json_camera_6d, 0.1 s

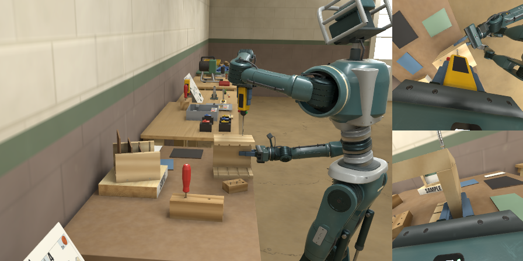R 214 105 1928, -100 -4 1, 2 -25 97, 18. L 220 -132 1866, 0 97 25, 71 18 -68, 42. Base. Camera 680, 1 -97 -25
{"right": {"position": [0.214, 0.105, 1.928], "rotation": [0.036, -0.968, -0.249, 0.017, -0.248, 0.969], "gripper": 0.018}, "left": {"position": [0.220, -0.132, 1.866], "rotation": [0.704, -0.177, 0.688, 0.710, 0.183, -0.680], "gripper": 0.042}, "base": [0.000, 0.000, 0.000]}

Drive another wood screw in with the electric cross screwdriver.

{"right": {"position": [0.214, 0.103, 1.927], "rotation": [0.030, -0.970, -0.242, 0.013, -0.242, 0.970], "gripper": 0.000}, "left": {"position": [0.219, -0.118, 1.870], "rotation": [0.710, -0.175, 0.682, 0.704, 0.187, -0.685], "gripper": 0.032}, "base": [0.000, 0.000, 0.000]}
